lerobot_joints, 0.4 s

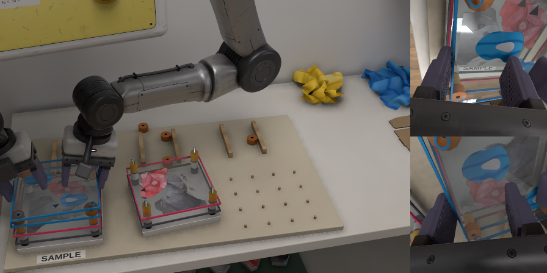R joints 14 26 -103 126 2 -83 -70, 53 -4 917, 3 27 -96, 11 95 28, 57. L joints -7 43 -76 133 8 -74 72, 67 104 916, -3 -27 -96, -11 -96 27, 57. Torso joints 634. Base. Camera -801 46 1628, 76 -26 -60, -33 -94 0
{"right_j1.pos": 13.9, "right_j2.pos": 25.9, "right_j3.pos": -103.3, "right_j4.pos": 125.9, "right_j5.pos": 2.4, "right_j6.pos": -82.6, "right_j7.pos": -70.4, "right_grip.pos": 61, "left_j1.pos": -6.9, "left_j2.pos": 43.4, "left_j3.pos": -75.8, "left_j4.pos": 132.7, "left_j5.pos": 7.7, "left_j6.pos": -73.8, "left_j7.pos": 72.2, "left_grip.pos": 60, "t1.pos": 634.0, "forward.pos": 0.0, "left.pos": 0.0, "turn_left.pos": 0.0}

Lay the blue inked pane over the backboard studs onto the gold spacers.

{"right_j1.pos": 11.0, "right_j2.pos": 29.5, "right_j3.pos": -102.7, "right_j4.pos": 130.3, "right_j5.pos": -2.0, "right_j6.pos": -84.5, "right_j7.pos": -65.4, "right_grip.pos": 60, "left_j1.pos": -3.8, "left_j2.pos": 38.3, "left_j3.pos": -77.8, "left_j4.pos": 133.4, "left_j5.pos": 10.0, "left_j6.pos": -80.2, "left_j7.pos": 67.4, "left_grip.pos": 60, "t1.pos": 633.9, "forward.pos": 0.0, "left.pos": 0.0, "turn_left.pos": 0.0}
